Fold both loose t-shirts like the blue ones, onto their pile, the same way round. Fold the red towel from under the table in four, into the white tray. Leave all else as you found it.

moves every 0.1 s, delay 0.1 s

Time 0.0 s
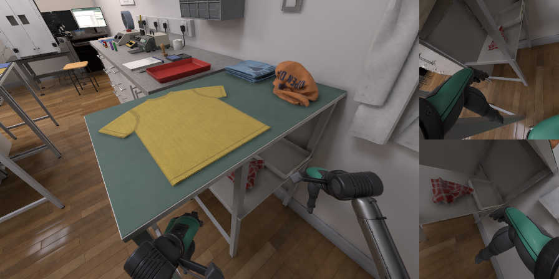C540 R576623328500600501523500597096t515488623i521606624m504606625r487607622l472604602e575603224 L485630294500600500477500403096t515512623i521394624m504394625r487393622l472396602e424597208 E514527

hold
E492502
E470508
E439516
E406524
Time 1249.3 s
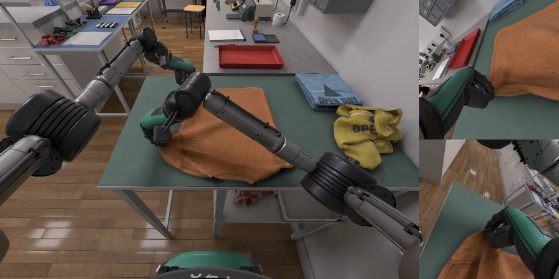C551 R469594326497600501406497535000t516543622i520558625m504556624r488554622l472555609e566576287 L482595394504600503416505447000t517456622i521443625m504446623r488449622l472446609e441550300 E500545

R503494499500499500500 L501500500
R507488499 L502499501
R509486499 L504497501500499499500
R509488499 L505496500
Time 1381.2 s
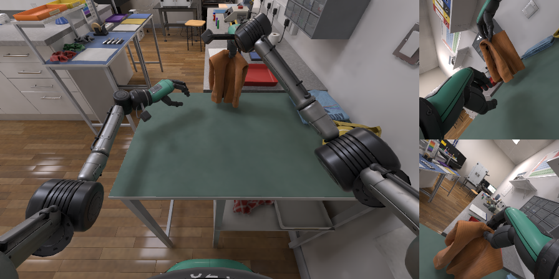C548 R523557406498587550497450587000t517543622i521559626m505557625r488551622l472554609e570563297 L476598395555571544444570456030t515476624i521431625m504430625r488430621l473428609e435582283 E500545

hold
hold
hold
hold
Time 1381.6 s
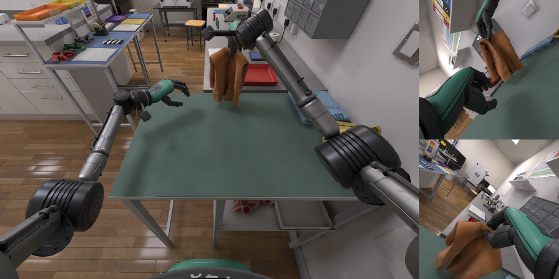C548 R523557406498587550497450587000t517543622i521559626m505557625r488551622l472554609e570563297 L476598395555571544444570456030t515476624i521431625m504430625r488430621l473428609e435582283 E500545

hold
hold
hold
hold
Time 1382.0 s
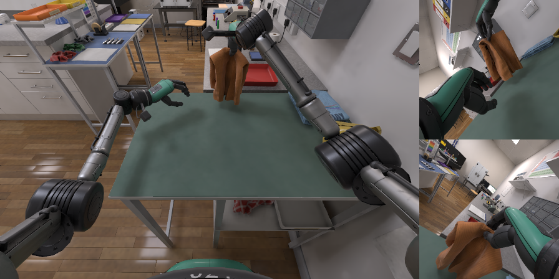C548 R523557406498587550497450587000t517543622i521559626m505557625r488551622l472554609e570563297 L476598395555571544444570456030t515476624i521431625m504430625r488430621l473428609e435582283 E500545

hold
hold
hold
hold
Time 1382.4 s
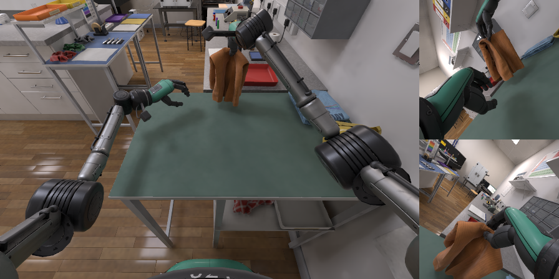C548 R523557406498587550497450587000t517543622i521559626m505557625r488551622l472554609e570563297 L476598395555571544444570456030t515476624i521431625m504430625r488430621l473428609e435582283 E500545

hold
hold
hold
hold
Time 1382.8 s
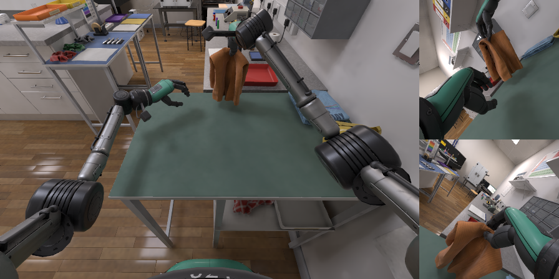C548 R523557406498587550497450587000t517543622i521559626m505557625r488551622l472554609e570563297 L476598395555571544444570456030t515476624i521431625m504430625r488430621l473428609e435582283 E500545

hold
hold
hold
hold
